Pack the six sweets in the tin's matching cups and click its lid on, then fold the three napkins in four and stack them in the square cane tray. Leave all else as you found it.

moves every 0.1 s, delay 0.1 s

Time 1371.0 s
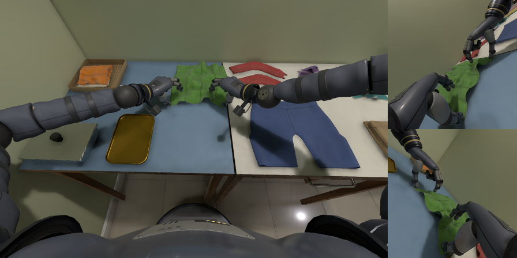C557 R524620368472590533440457568060t515509624i524584625m507584626r490540566l479539559e604534304 L477620368528590534442544432059t514490624i524416625m506416625r490460566l478461560e384569292 E500557

R498504482496498497500 L494504483497503503500
R498504482497498497500 L496504483497502503500
R498504483497498498500 L497504482497502502500t501508499
R498504483497499498500 L498504482497502502500
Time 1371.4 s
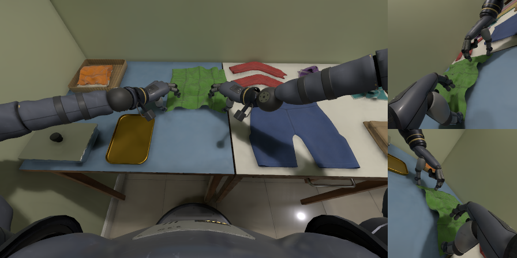C557 R524620360474592529437462567061t515508624i524584625m507584626r490540566l479539559e602529304 L475620361526592529438539432060t514491625i524416625m506416625r490460566l478461560e381565290 E500557

R497504482497499498500e500497499 L498504482497502503500
R497504482497498498500t502495500e505501497 L498504482497502503500t502508500
R498504483497498498500e505501497 L498504483498502502500t502507500
R499504485e503501498 L499504485498502501500
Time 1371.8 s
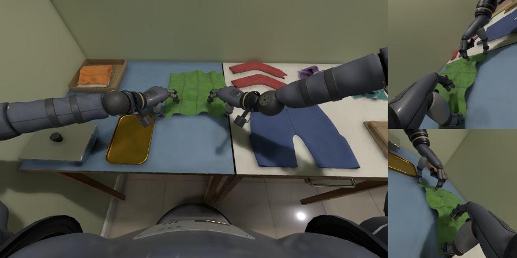C557 R523621353477594524434467567061t515508624i524584625m507584626r490540566l479539559e603528303 L474621353523594524434534433061t514492624i524416625m506416625r490460566l478461560e378563288 E500557

R499504488498499499500t502496500e501501499 L499504488498501501500t503506500
R499504492e502502499 L499504492498501501500
R499503494e503503499 L499503495t503505500
Re501503500 Lt503505500
